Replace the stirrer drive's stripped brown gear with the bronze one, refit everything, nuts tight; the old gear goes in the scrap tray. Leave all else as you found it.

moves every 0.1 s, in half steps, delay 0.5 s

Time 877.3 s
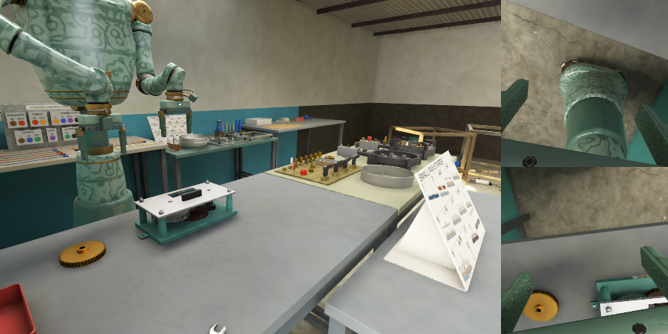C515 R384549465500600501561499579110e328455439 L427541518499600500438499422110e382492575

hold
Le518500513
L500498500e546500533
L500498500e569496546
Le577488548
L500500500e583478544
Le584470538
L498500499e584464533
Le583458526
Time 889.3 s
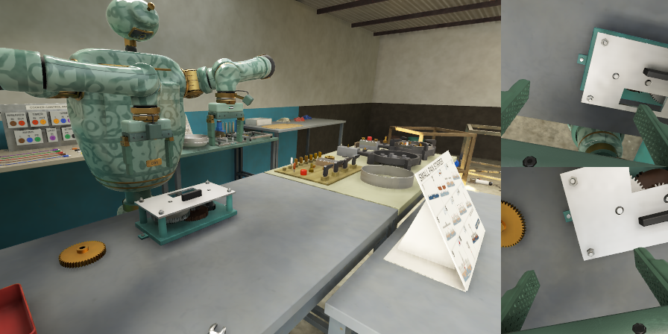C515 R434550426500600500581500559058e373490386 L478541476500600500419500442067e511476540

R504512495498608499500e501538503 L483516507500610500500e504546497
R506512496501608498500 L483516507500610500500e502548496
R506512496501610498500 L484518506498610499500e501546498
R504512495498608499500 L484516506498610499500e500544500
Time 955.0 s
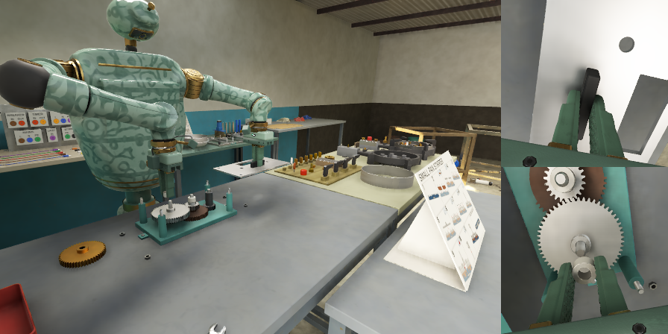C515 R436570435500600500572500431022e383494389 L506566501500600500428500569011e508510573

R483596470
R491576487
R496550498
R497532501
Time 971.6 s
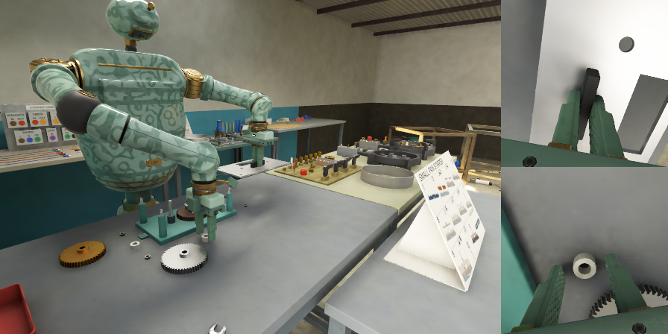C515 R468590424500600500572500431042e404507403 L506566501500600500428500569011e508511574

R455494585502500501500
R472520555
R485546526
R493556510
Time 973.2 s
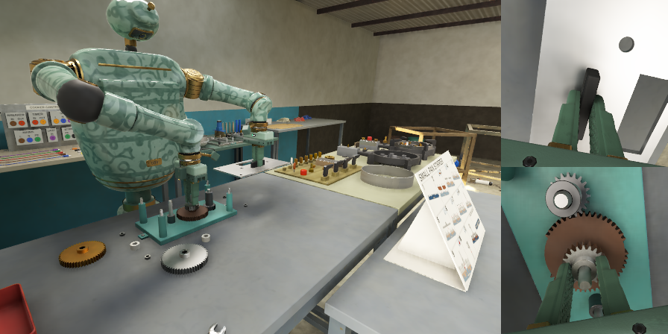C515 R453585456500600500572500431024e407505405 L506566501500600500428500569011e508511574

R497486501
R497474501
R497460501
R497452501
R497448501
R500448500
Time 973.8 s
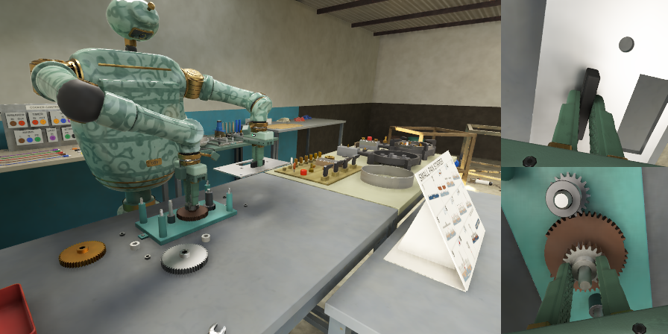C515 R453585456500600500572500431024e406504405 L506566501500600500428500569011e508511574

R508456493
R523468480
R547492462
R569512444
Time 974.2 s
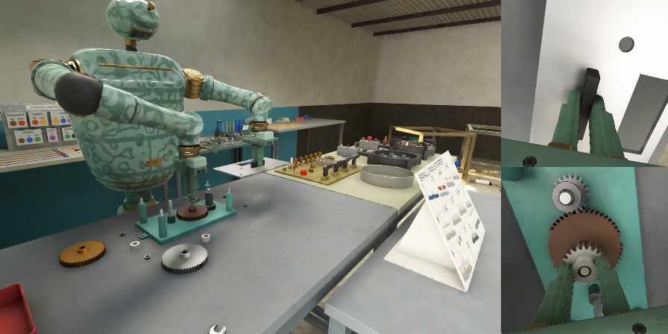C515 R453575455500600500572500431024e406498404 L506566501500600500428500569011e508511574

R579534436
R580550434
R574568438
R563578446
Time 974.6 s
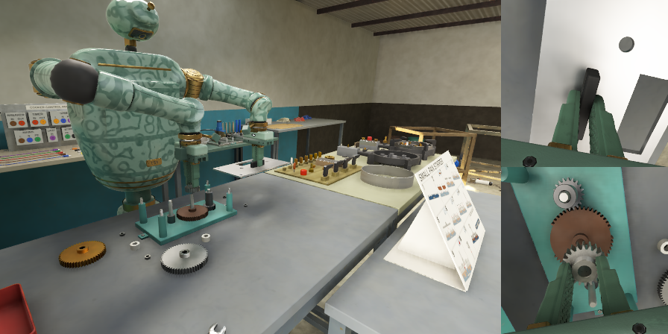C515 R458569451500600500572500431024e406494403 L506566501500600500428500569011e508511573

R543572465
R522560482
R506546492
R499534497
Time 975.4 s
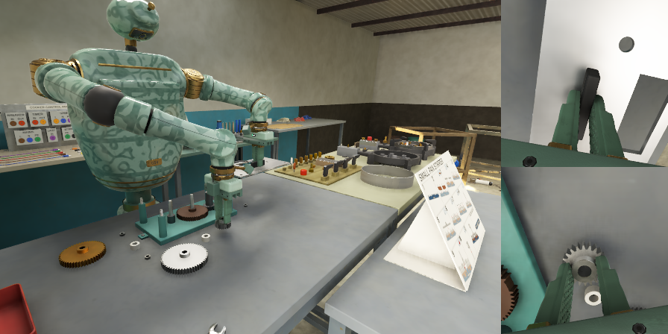C515 R480592433500600500572501431024e415510416 L506566501500600500428500569011e508511573

R500498500
hold
hold
hold
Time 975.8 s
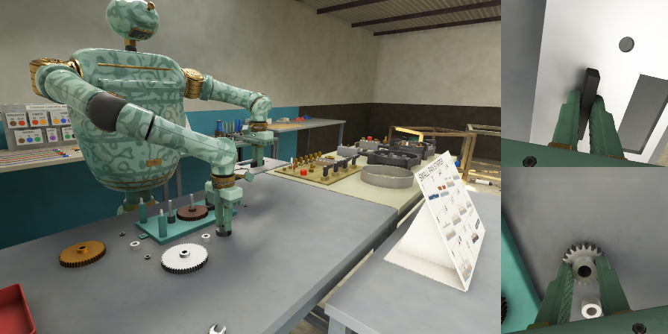C515 R480594433500600500572500431024e415511417 L506566501500600500428500569011e508511573

R497500501500500500518
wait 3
R500496500
R499484502
R498470504
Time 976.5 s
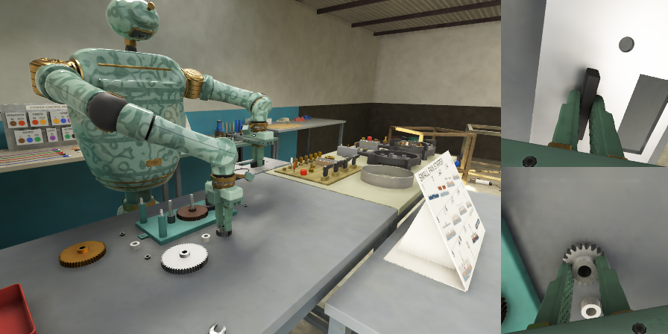C515 R480595433500600500572500431042e415511417 L506566501500600500428500569011e508511574

R486448511
R471428524
R444420544
R421428564
R406446577
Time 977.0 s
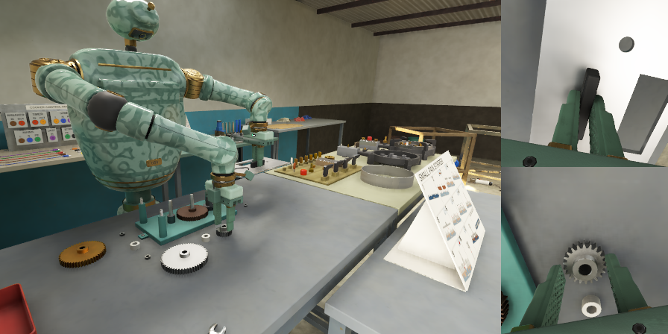C515 R480592433500600500572500431042e415509416 L506566501500600500428500569011e508511574

R402466580
R419492563
R444516544
R469536523
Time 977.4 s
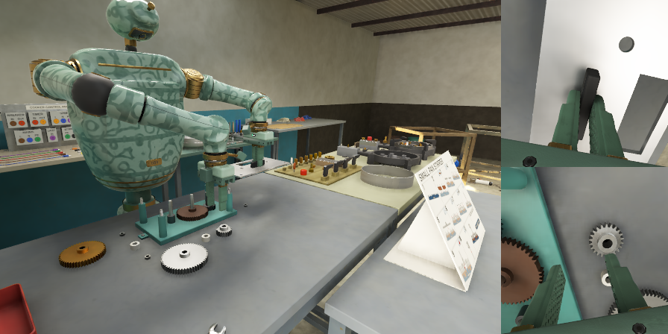C515 R470577441501600500572500431042e410499407 L506566501500600500428500569011e508511574

R487546509
R496534503
hold
hold
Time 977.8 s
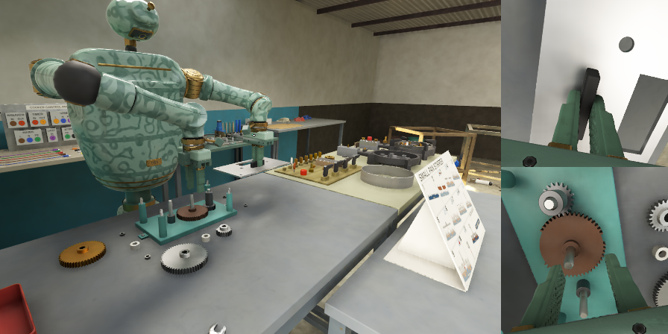C515 R454575455500600500572500431042e407496404 L506566501500600500428500569011e508511574

hold
R498512499
R498526499
R496538500
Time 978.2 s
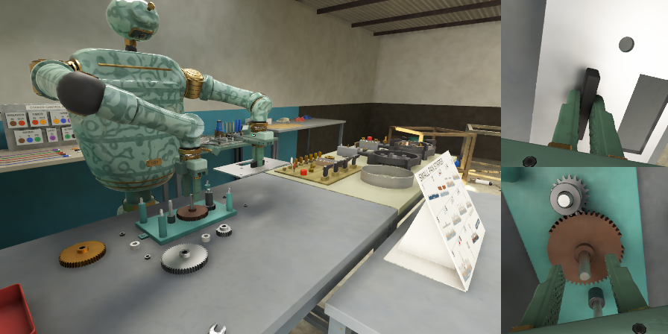C515 R453581456500600500572500431042e407501405 L506566501500600500428500569011e508511573

R496540500
R496532500
R500520500
R500508500
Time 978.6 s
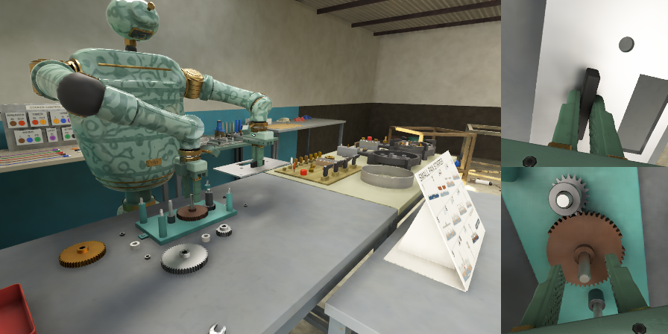C515 R453584456499600500572501431042e407502405 L506566501500600500428500569011e508511573

hold
hold
hold
R499500502501500498460
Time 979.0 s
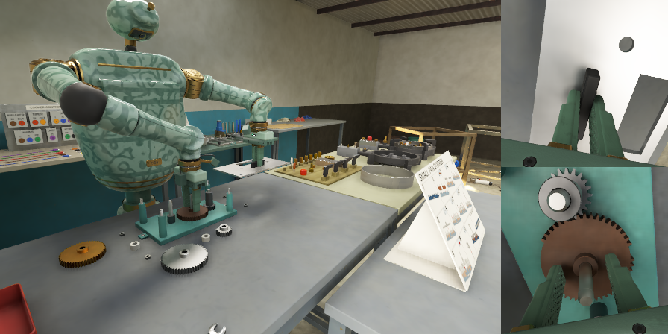C515 R452590455499600500572501431042e407507406 L506566501500600500428500569011e508511573

R499500502501500498460
R498500499500500500460
R497498501500500500490
R497498501500500500490
R497498501500500500490
hold
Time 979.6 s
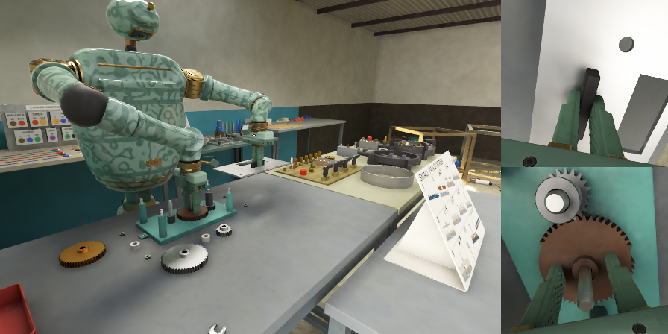C515 R453591455500600500572500431025e407507406 L506566501500600500428500569011e508511574

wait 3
R497484501
R497470501
R497452501
R497444501
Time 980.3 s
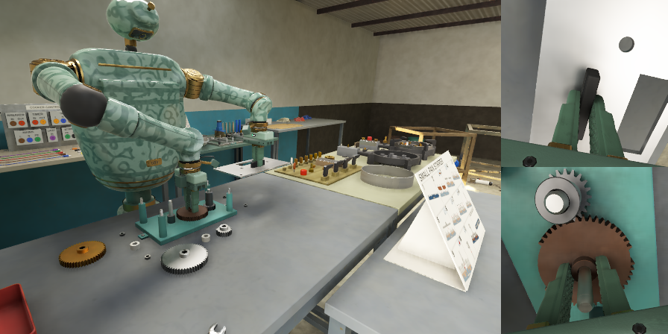C515 R453591456500600500572500431025e407507406 L506566501500600500428500569011e508511574

R497434501
R497434501
R499438502
R496446498
R488452483
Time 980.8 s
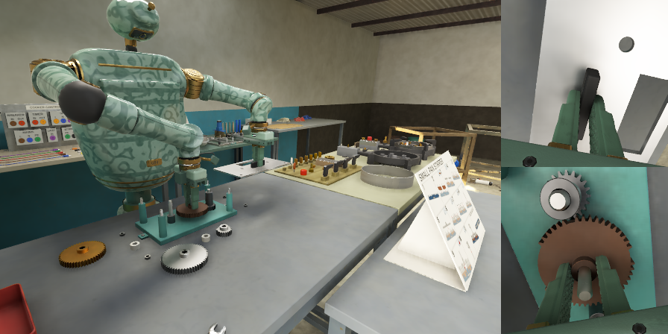C515 R453584455501600500572500431025e407503405 L506566501500600500428500569011e508511573

R477460460
R463468425e436482452
R447478397e412484443
R439484382
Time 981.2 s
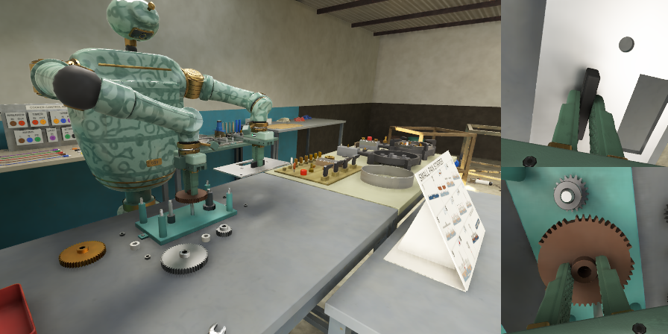C515 R453574455500600500572500431025e406495403 L506566501500600500428500569011e508511574

R436488379
R436492379
R436496379
R437498377
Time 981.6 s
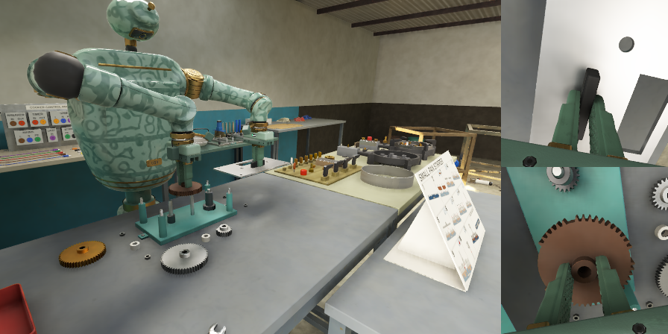C515 R447567444500600500572500431025e393491394 L506566501500600500428500569011e508510574

R435500376
R437500377
R437502377
R438504375
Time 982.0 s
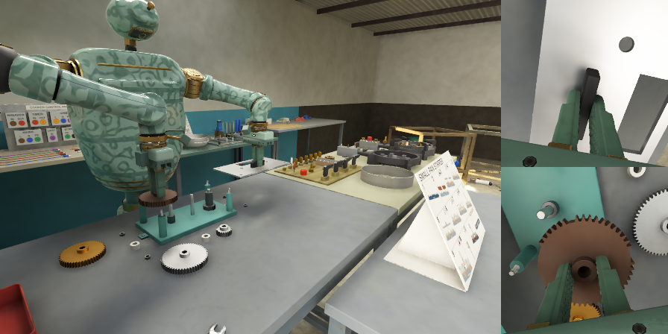C515 R434567419501600501572500431025e370488385 L506566501500600500428500569011e508510574

R436508379499500502500
R436508379
R437508377
R439512378
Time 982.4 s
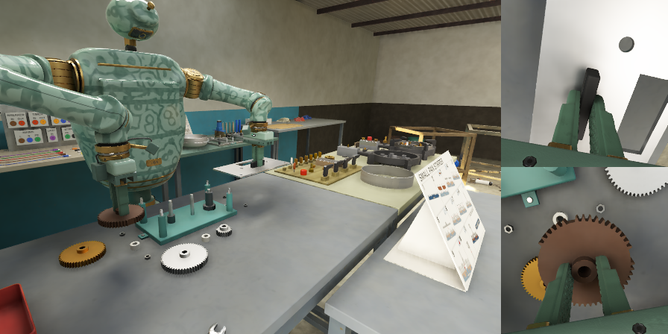C515 R419568390501600501572500431025e350488384 L506566501500600500428500569011e508510574

R439516378
R440522383
R448524395
R461524424
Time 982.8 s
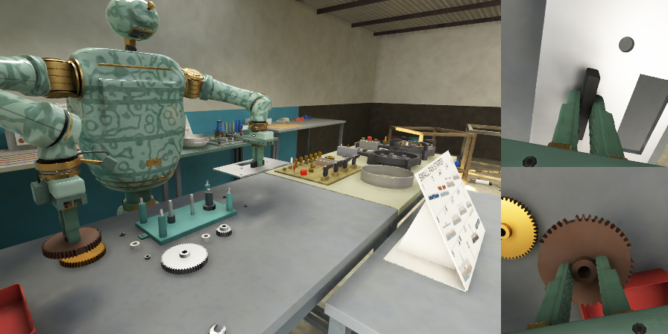C515 R406572365500600501573501431025e341490385 L506566500500600500428500569011e508510574

R477520456
R491508482
hold
R501492503
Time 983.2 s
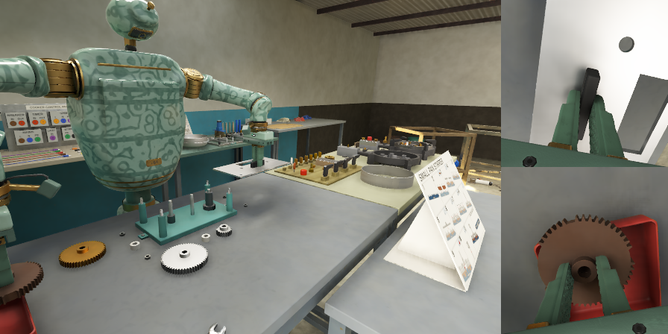C515 R395577343500600501572500431025e343494384 L506566500500600500428500569011e508510574

R499492502
R499496502
R500508500
R499524502
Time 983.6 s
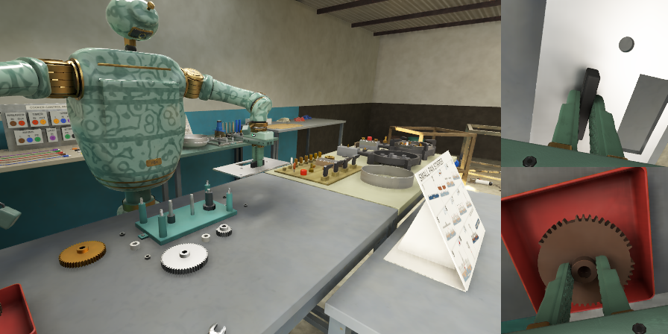C515 R391581335500600500572500431025e346497384 L506566500500600500428500569011e508510573

R499540502
R499546502
R499538502
R499522502
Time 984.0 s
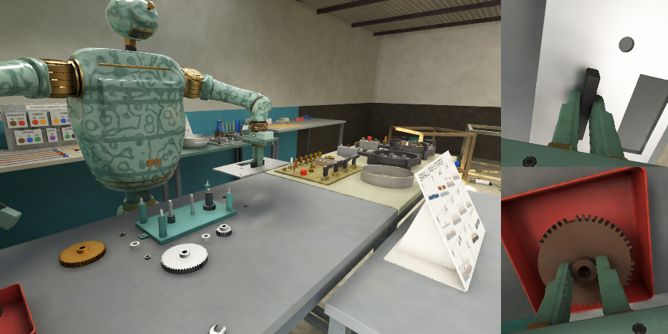C515 R391583334500600500572500431025e347498384 L506566500500600500428500569011e508510574

R498506504
hold
hold
hold
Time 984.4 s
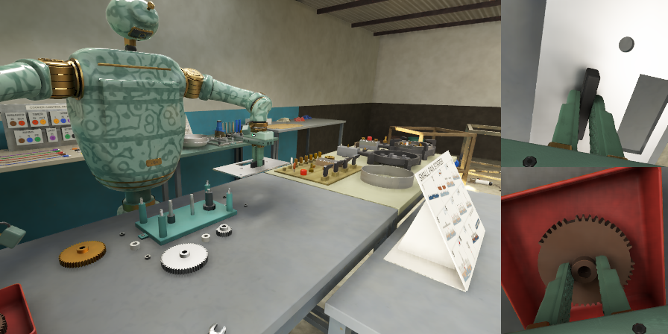C515 R391592334500600500572500431025e350504385 L506566500500600500428500569011e508510573

R497500501
R498502499
hold
hold
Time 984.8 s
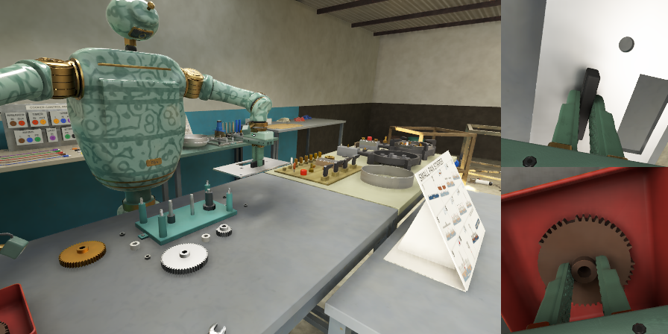C515 R391594335501600500572500431025e351504385 L506566501500600500428500569011e508510574

hold
R500494500
hold
hold
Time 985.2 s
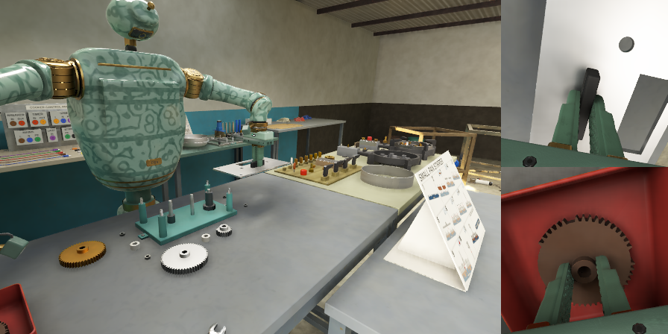C515 R391594335501600500572500431025e351505385 L506566501500600500428500569011e508510573

hold
R499492502
hold
hold
hold
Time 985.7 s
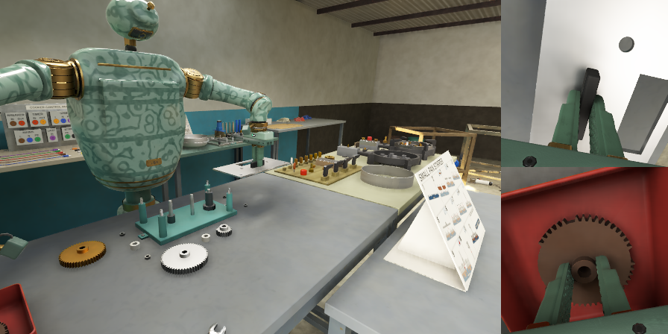C515 R391594334500600500572500431025e351504385 L506566500500600500428500569011e508510573

hold
R499498502500500500517
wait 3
R497494501
R497482501
R498468514
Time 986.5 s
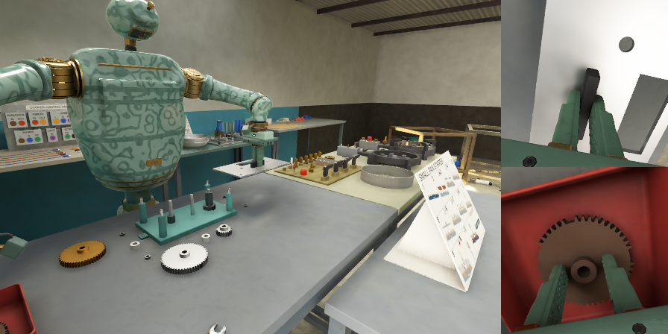C515 R391594335501600500572500431042e351504385 L506566501500600500428500569011e508510574

R501458536
R504456571
R507460605
R508468632
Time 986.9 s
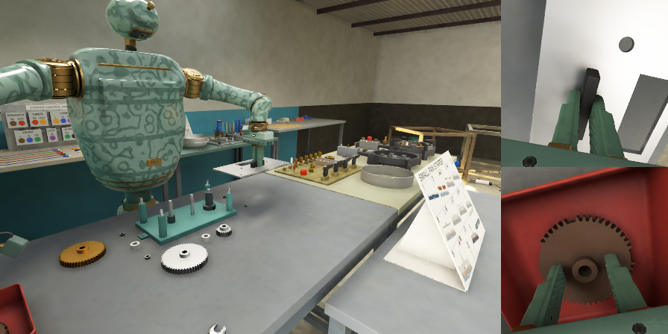C515 R391592335500600500572500431042e350504385 L506566501500600500428500569011e508510573

R507478643
R508486646
R511492649
R511500645
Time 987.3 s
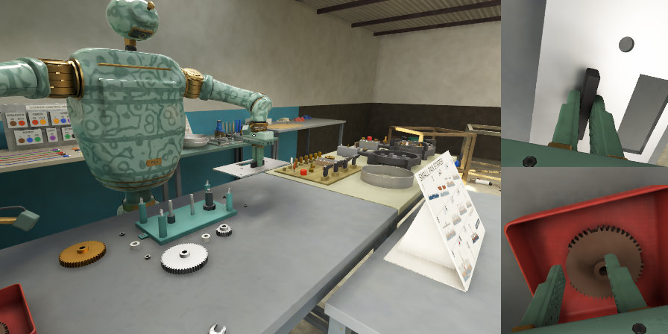C515 R392583351500600500572499431042e338496385 L506566501500600500428500569011e508510573

R508510641
R507518616
R504524580e526510492
R503522541
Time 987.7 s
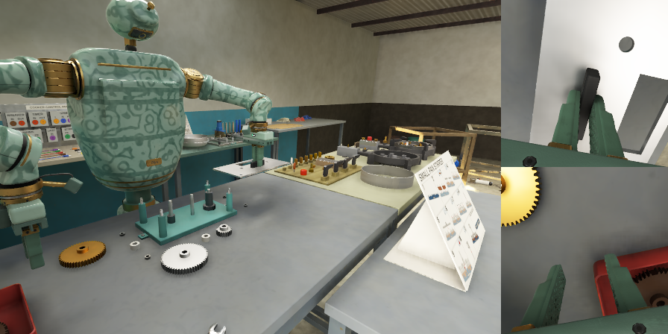C515 R395580381500600499572499431042e329494388 L506566501500600500428500569011e508510573

hold
R498502504
hold
hold
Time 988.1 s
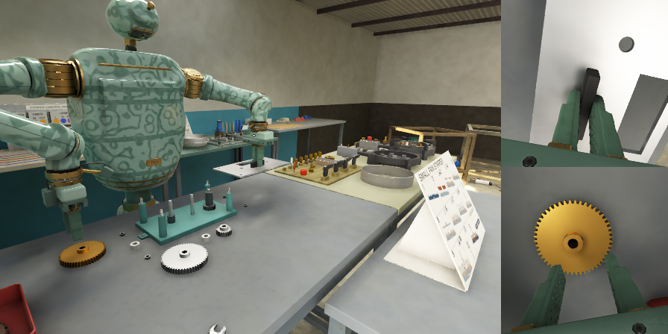C515 R396584402500600500572500431042e332496387 L506566501500600500428500569011e508510573

R500500500
hold
R500502500
R501502498
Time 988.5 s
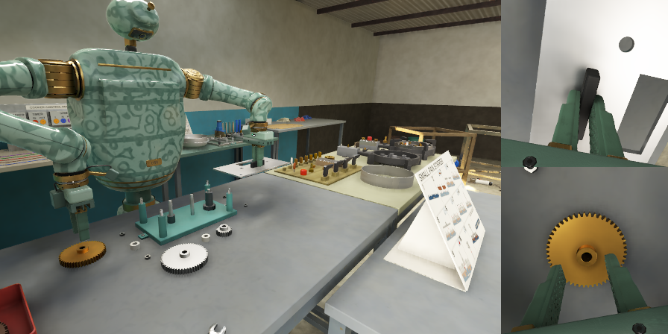C515 R396585403500600501572500431042e333497387 L506566501500600500428500569011e508511573

hold
R500498500
hold
R499500502
R497510501
R496522498
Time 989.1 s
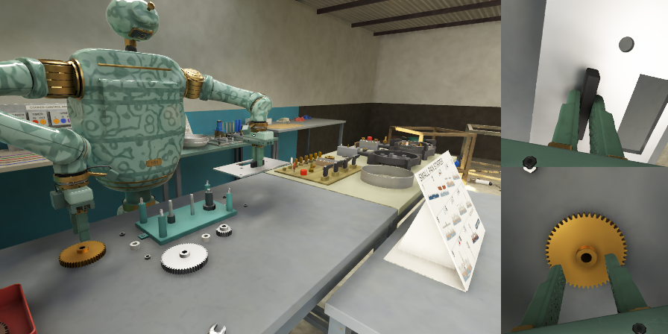C515 R396586403500600501572500431042e334497387 L506566501500600500428500569011e508511574

R495534497
R496536498
R496530498
R498518499498500499500
R500508500
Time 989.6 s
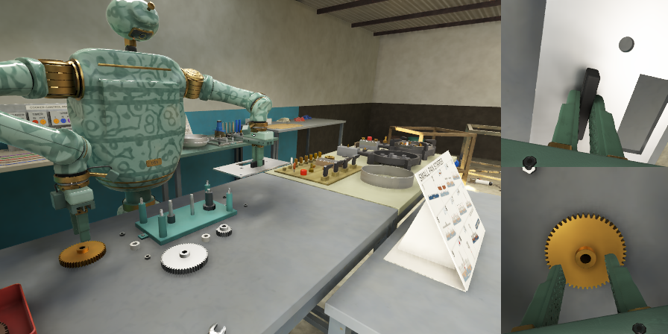C515 R396587403500600501572500431042e334498386 L506566501500600500428500569011e508511573

hold
hold
R497500501500500500460
R497500501500500500460
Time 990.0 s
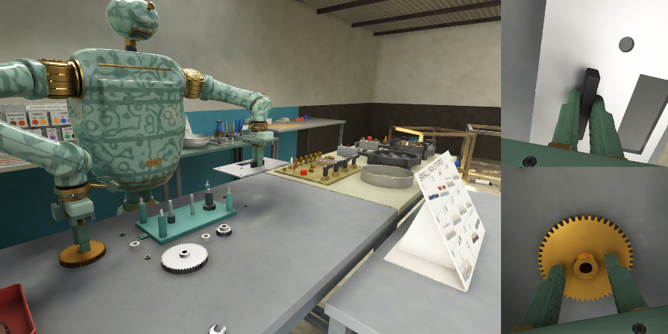C515 R396594402500600500572500431042e336501386 L506566501500600500428500569011e508511573

R498498499500500500461
R500498500
hold
hold
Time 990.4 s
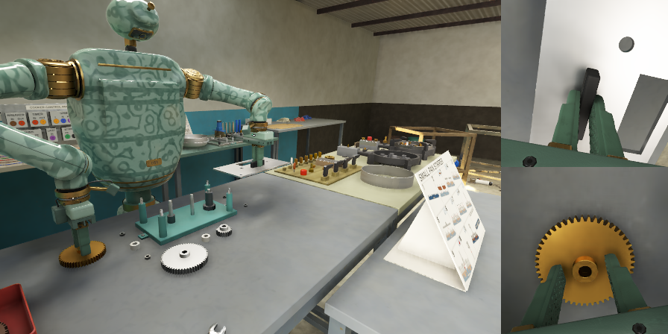C515 R396595402500600500572500431039e336501386 L506566501500600500428500569011e508511573

R499486502
R501472503
R508442506
R516418517
R536400537
